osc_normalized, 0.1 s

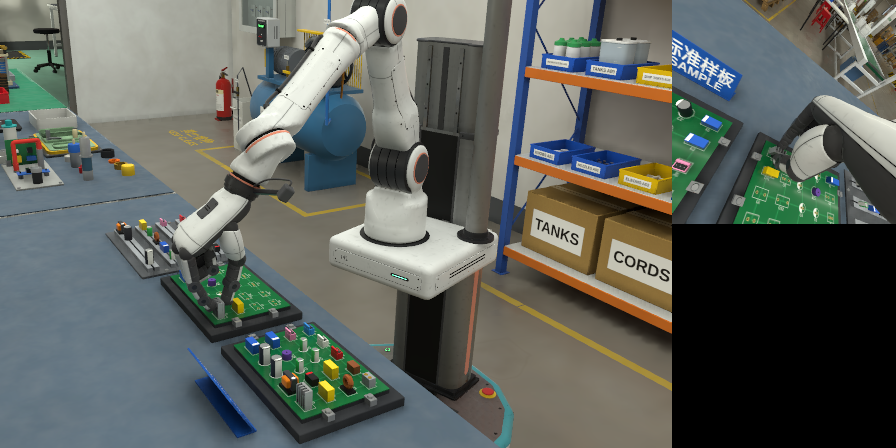R 649 30 57, -12 3 -99, 91 -40 -12, 1, tips 21 50 176, 23 80 178, 10 64 89, -15 61 80, -32 59 73. Base. Camera 1355 882 605, -72 -60 -35, -64 76 3

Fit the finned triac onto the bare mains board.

[-0.005, 0.000, 0.007, 0.000, 0.000, 0.000, 0.97, -0.001, -0.008, 0.001, -0.001, 0.014, 0.003, 0.000, 0.000, 0.000, 0.000, 0.000, 0.000, 0.000, 0.000, 0.000, 0.000, 0.000, 0.000]
